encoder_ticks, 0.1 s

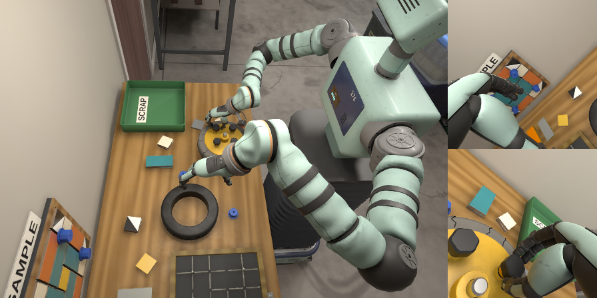R joints 41 38 -58 116 59 -121 128, 423 -123 1007, 0 2 -100, 96 -29 -1, 29, tips 12 18 104, 20 60 105, 6 60 105. L joints 78 79 -51 109 108 -97 79, 488 278 1310, 0 0 -100, -100 0 0, 81, tips 13 10 103, 20 -89 104, 5 -89 105. Torso joints 408. Base. Camera 523 581 1898, -11 -55 -83, -99 7 9
2518,2475,1389,3373,2721,676,3505,29,12,18,104,20,60,105,6,60,105,2940,2950,1464,3288,3274,941,2944,81,13,10,103,20,-89,104,5,-89,105,408,0,0,2048

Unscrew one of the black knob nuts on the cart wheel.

2482,2357,1452,3313,2843,363,3800,20,12,22,104,20,55,105,6,55,105,2941,2951,1464,3290,3274,941,2945,81,13,10,103,20,-89,104,5,-89,105,408,0,0,2048
